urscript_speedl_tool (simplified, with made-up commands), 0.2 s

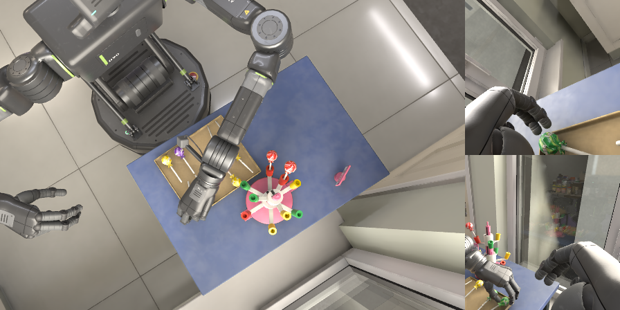R -358 837 36, 62 74 26, 68 -35 -64, 47, tips 15 16 124, 23 77 126, 7 78 125, -10 40 66, -21 39 60. L -115 1072 33, -4 97 -23, 57 21 79, 33, tips 15 -23 124, 23 -71 125, 6 -71 125, -10 -40 66, -21 -39 59. Camera 1899, -1 99 16, 100 1 0

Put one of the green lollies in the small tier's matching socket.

right: speedl(in_tool([0.000, 0.000, 0.000, 0.00, 0.00, 0.00]), a=5)
right: rq_move(130)
right: set_thumb([0.000, 0.000, 0.000])
right: set_index([0.000, 0.000, 0.000])
right: set_middle([0.000, 0.000, 0.000])
right: set_ring([0.000, 0.000, 0.000])
right: set_little([0.000, 0.000, 0.000])
left: speedl(in_tool([0.000, 0.000, 0.000, 0.00, 0.00, 0.00]), a=5)
left: rq_move(189)
left: set_thumb([-0.001, -0.024, 0.000])
left: set_index([0.000, 0.026, 0.000])
left: set_middle([0.000, 0.026, 0.000])
left: set_ring([0.000, 0.000, 0.000])
left: set_little([0.000, 0.000, 0.000])
